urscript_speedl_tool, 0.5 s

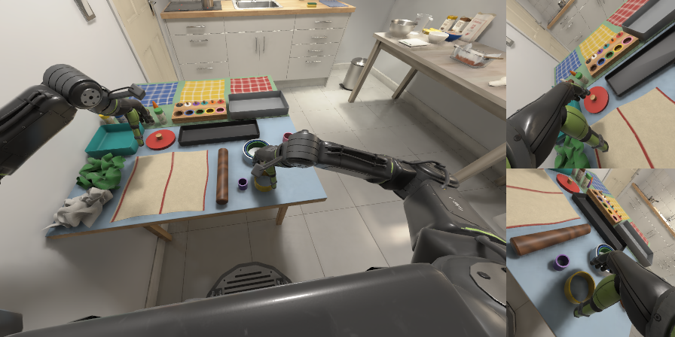R 38 459 333, 0 100 -1, -52 1 86, 94, tips 15 -8 124, 21 101 125, 4 102 126, -12 102 122, -28 100 105. L -356 366 440, 0 100 -1, 14 -1 -99, 96, tips 15 12 123, 21 -106 124, 4 -106 125, -13 -107 122, -28 -104 102. Base. Camera 519, 0 79 61, 100 0 0

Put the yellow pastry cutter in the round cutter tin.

speedl(in_tool([-0.005, -0.002, 0.057, 0.00, 0.00, 0.00]), a=5) # right
rq_move(4) # right
set_thumb([0.000, 0.000, 0.000]) # right
set_index([0.000, 0.000, 0.000]) # right
set_middle([0.000, 0.000, 0.000]) # right
set_ring([0.000, 0.000, 0.000]) # right
set_little([0.000, 0.000, 0.000]) # right
speedl(in_tool([0.000, 0.000, 0.000, 0.00, 0.00, 0.00]), a=5) # left
rq_move(0) # left
set_thumb([0.000, 0.000, 0.000]) # left
set_index([0.000, 0.000, 0.000]) # left
set_middle([0.000, 0.000, 0.000]) # left
set_ring([0.000, 0.000, 0.000]) # left
set_little([0.000, 0.000, 0.000]) # left
set_base([0.000, 0.000, 0.000])
